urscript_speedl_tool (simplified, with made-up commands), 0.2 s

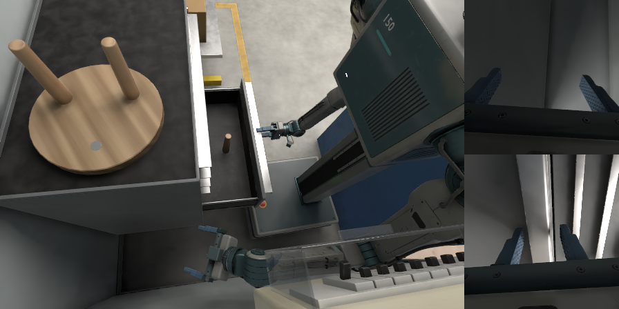R 238 1058 585, -99 8 -13, -8 -100 -2, 50. L -32 768 22, -77 59 22, -28 0 -96, 110. Camera 1251, 9 91 40, 100 -10 0

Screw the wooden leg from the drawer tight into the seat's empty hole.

right: speedl(in_tool([0.001, 0.002, -0.010, 0.00, 0.00, 0.00]), a=5)
right: rq_move(140)
left: speedl(in_tool([0.000, 0.000, 0.000, 0.00, 0.00, 0.00]), a=5)
left: rq_move(0)
